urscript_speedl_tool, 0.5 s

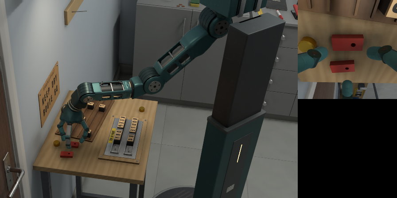R -238 1197 1339, -2 96 -28, 82 -14 -55, 67, tips 0 -42 152, 36 21 152, -36 21 152. Base. Camera 1239, 4 58 81, 100 -7 0

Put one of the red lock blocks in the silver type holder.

speedl(in_tool([0.010, -0.004, 0.043, 0.00, 0.00, 0.00]), a=5)
rq_move(151)
set_thumb([0.000, 0.011, 0.000])
set_index([-0.008, -0.004, 0.000])
set_middle([0.008, -0.004, 0.000])
set_base([0.000, 0.000, 0.000])
